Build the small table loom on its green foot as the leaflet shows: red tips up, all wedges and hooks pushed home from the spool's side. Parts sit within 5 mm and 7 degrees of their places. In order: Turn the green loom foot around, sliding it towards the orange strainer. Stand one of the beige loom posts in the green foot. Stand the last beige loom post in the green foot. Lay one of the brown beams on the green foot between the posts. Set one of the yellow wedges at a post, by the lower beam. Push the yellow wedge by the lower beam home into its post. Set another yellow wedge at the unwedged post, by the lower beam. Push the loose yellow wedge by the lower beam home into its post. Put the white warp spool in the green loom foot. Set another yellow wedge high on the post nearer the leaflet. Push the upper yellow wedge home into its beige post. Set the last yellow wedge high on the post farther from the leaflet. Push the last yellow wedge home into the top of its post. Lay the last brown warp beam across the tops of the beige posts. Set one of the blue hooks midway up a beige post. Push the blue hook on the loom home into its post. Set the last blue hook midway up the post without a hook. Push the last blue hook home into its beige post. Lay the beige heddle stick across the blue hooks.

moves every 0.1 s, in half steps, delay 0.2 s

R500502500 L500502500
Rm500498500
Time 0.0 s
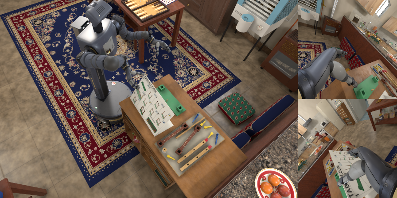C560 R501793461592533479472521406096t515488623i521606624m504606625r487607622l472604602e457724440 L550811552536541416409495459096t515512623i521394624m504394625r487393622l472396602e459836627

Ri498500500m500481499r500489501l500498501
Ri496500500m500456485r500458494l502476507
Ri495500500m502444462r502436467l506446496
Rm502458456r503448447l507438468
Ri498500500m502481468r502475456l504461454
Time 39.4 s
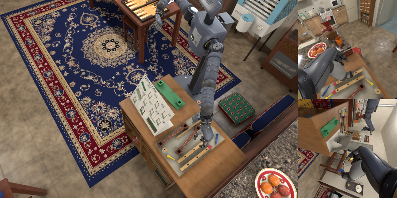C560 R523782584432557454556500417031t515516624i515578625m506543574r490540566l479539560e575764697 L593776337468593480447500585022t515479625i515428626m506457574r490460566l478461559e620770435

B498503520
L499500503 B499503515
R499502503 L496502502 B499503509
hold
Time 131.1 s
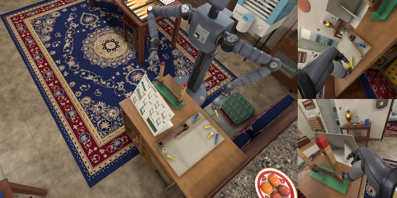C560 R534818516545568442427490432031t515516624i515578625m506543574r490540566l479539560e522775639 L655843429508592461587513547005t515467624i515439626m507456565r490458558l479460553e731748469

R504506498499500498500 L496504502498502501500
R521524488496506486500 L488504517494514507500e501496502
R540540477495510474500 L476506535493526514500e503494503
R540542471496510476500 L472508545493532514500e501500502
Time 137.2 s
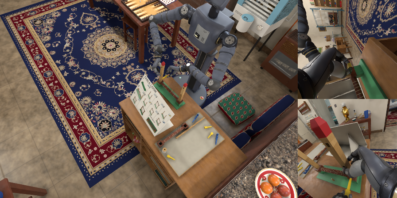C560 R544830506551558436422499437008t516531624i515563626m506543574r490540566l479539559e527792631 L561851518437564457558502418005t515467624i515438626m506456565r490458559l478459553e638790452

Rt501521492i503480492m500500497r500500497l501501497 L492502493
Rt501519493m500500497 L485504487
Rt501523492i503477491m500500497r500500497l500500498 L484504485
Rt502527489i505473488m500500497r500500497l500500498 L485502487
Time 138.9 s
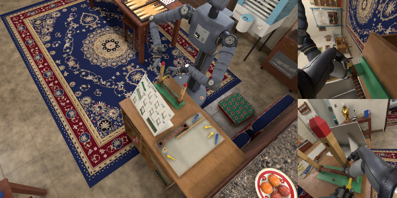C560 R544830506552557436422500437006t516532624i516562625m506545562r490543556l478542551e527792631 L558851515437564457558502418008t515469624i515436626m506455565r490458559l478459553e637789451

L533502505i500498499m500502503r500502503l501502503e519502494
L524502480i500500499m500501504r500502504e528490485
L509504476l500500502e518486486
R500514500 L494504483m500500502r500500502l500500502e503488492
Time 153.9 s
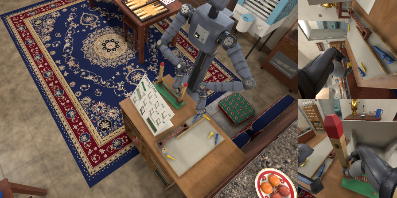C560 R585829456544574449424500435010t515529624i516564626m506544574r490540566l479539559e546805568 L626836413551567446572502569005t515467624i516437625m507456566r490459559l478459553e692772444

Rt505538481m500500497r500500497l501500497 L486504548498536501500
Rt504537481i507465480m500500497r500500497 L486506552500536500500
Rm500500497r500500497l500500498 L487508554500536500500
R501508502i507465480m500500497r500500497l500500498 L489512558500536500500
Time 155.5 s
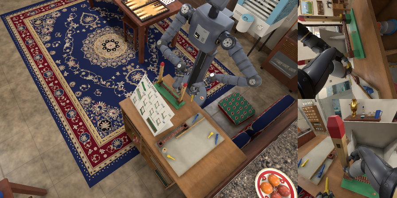C560 R585829456543574448423499436003t516535623i516559624m507545563r490542556l478542551e546805568 L613845464472565430594502465005t515467624i515438625m507456566r490459559l478459553e704770449

L487518525500536500500
L485514516500536500500
L483512506500536500500
L479512496500530500500
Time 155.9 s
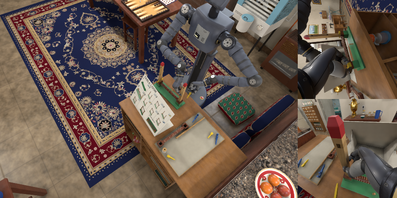C560 R585829456543574448423499436003t516535623i516559624m507545563r490542556l478542551e546805568 L610848471454565440580502441005t515467624i516438625m507456566r490458559l478459553e704770449

L475512487500524500500
L474510481
L478508481
L489506490
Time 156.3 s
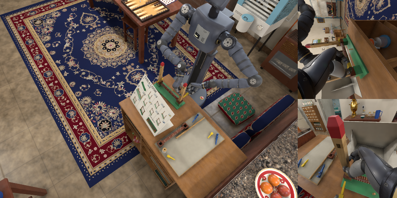C560 R585829456543574448423499436003t516535623i516559624m507545563r490542556l478542551e546805568 L605851470442565450566501425005t515467624i516438625m507456566r490458559l478459553e704769448

L497504497
hold
hold
hold
L494502496
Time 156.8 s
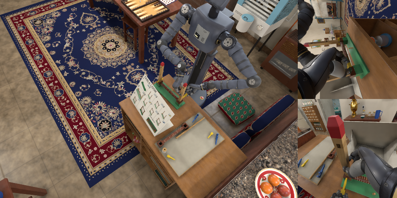C560 R585829456543574448423499436003t516535623i516559624m507545563r490542556l478542551e546805568 L602851469442565450566502425005t515467624i516438625m507456566r490458559l478459553e702770448

L488502492499500498500
L487502491
L489504490
L488504488
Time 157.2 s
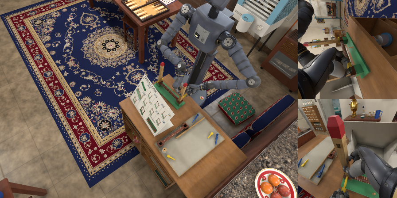C560 R585829456543574448423499436003t516535623i516559624m507545563r490542556l478542551e546805568 L600851467443565450566501425005t515467624i516438625m507456566r490458559l478459553e701770447

L485502487
hold
hold
hold
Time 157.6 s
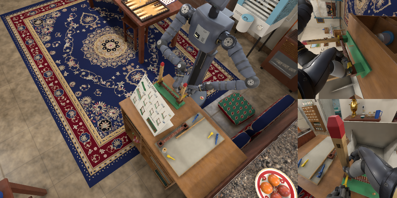C560 R585829456543574448423499436003t516535623i516559624m507545563r490542556l478542551e546805568 L598851465443565450566501425005t515467625i516438625m507456566r490458559l478459553e699771447

R502510499 Lt500497499i500503499
R502512499 L501504502t499500500i500501500
R501516502 Lt500502500i500498500
R501518502 L503504503t500503500i500497500
R500520500 L520502515t500503500i500496500
R500522500 L536502526i500498500
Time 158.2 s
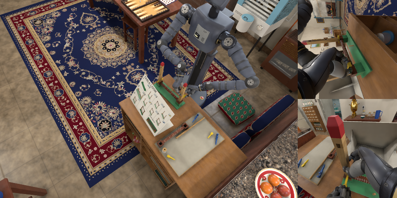C560 R585829456543574448424499436003t516535623i516559624m507545563r490542556l478542551e546805568 L598851466443565450566501425007t515468625i516437625m507456566r490458559l478459553e699771447

L537506510t500503500m500501503r500501503l500500502
L527508481m500501505r500501505
L508506474i499500500m500500505
R501522502 L494504481m500500505r500500504l500500502
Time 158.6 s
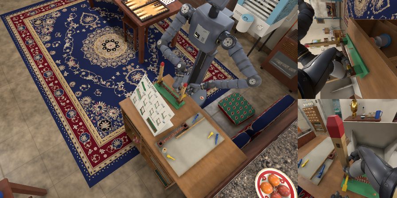C560 R585829456543574447424498436003t516535623i516559624m507545563r490542556l478542551e546805568 L604851469443565450566501425011t515471625i516434625m507456567r490459559l478459554e703770448

R505522506 L489504485m500500502e493494494
R510522508 L490506487m500500502
R514522511 L487504480l500500502
R516522510 L485504476i499497501
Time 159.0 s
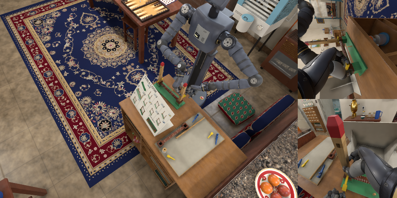C560 R585829456543574447423498436003t516535623i516559624m507545563r490542556l478542551e546805568 L604851465443565451566501425012t515473625i515435625m507457573r490459565l478459556e704768448

R513522509 L484502479l501502503
R512522508 Li498494502
Ll500501501
Li498493502
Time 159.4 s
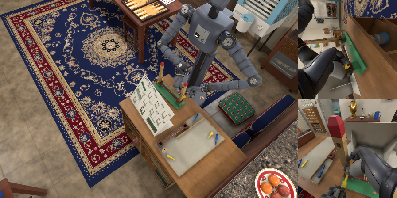C560 R586829457541574447423497436001t517537623i516562625m507545563r490542556l478542551e546806569 L603852464443566451566501425011t515473625i516438624m507457573r490459565l478460558e703769448

Li498493501
R509522505 L484500483l501500500
R505522502 L470498478i497494500
R504522500 L467498475
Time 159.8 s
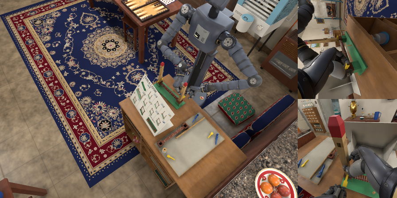C560 R586829457541574447423497436001t517538622i516562625m507545563r490542556l478542551e546806569 L603852464443566451566501425012t515473625i516435626m507457573r490459565l478461559e703769448

L471500476
L474502472
L474502472
R509522505 L475502474
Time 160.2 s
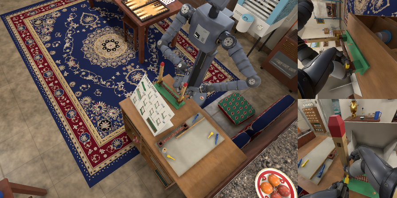C560 R586829456542574447423498436001t516538622i516562625m507545563r490542556l478542551e546806568 L599851462443566451565501424012t515473625i515435625m507457574r490459565l479461560e700770447

R512522508 L476500476i497493502
R513522509 L479500477i497491502
hold
R505524502e497494497 L488502479i496487503
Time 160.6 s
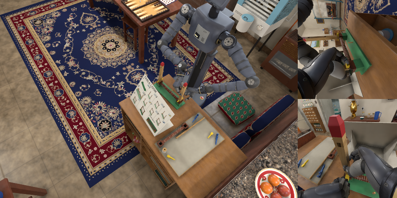C560 R586829457541574447423497436001t517538622i516563625m507545563r490542556l478542551e546806568 L597851460443566452565501424011t515473625i516438624m507457574r490459565l479461560e699770446

R500524496 L496502486i496486503
R498520495 L506502495i496486503
R496516495 L514504507
R496512495 L530506524i497493500
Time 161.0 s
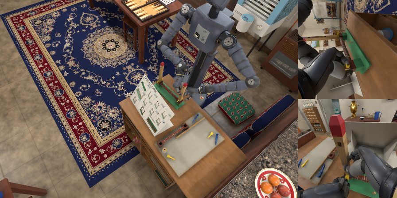C560 R586829456542574447423497436000t517539622i516563625m507545563r490542556l478542551e546805568 L597851459443566451565501424012t515473625i515436625m507457574r490459565l479461560e699770447

R497504499 L545504537i501505499
R500502500 L535502530i501509498m499500501
L515502513r500501501
Li501505499
